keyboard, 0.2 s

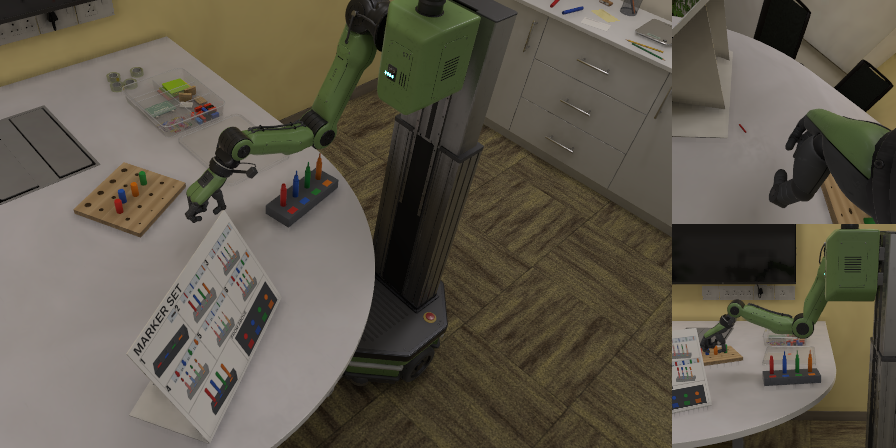R -249 1130 1138, 0 100 1, -79 1 -61, 20, tips 17 21 107, 17 69 108, 6 43 74, -10 40 66. Base. Camera 1247, 6 70 71, 100 -8 0

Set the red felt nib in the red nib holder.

> a8 f28 s48 q5 x1 thumb 0 -2 0 index 0 -2 -1 middle 0 0 -1
